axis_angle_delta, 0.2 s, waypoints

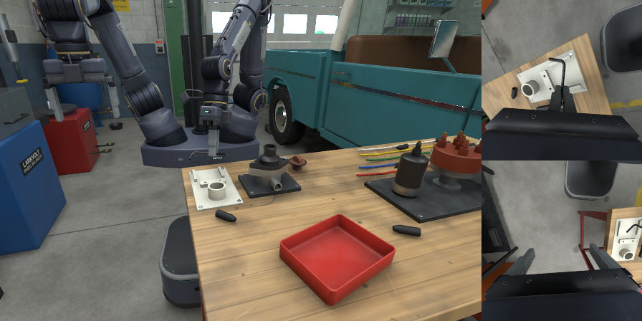R 446 -242 1037, 0 0 -100, -16 99 0, 110. L 413 45 913, 29 -9 -95, -90 31 -30, 4. Base. Camera 1081 47 1187, -91 10 -41, 11 99 0

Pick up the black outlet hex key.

right position: 0.0 0.0 0.0
left position: 0.9 0.6 1.8; rotation: 0.19 0.34 -0.92 24.4; gripper: 0.0
